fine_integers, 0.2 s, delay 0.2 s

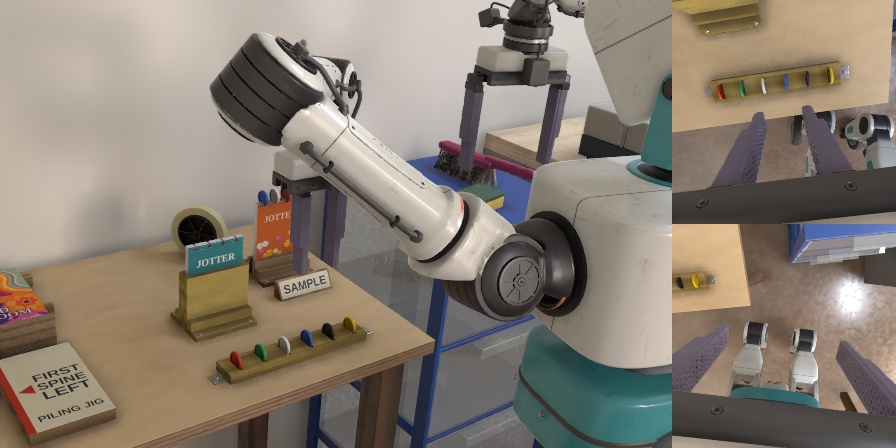R 372 14 295, 0 0 -100, 0 -100 0, 128. L 360 317 163, -1 0 -100, 24 -97 0, 44. Base. Camera -583 712 671, 84 -37 -40, -38 -92 8
37196,1410,29512,-31408,9,-15,12800,36020,31735,16341,31180,3723,-116,4355,0,0,0

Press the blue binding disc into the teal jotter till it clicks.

37210,1395,29500,-31405,9,2,12800,37766,31572,8144,31200,3750,31,2635,-28,-1,2
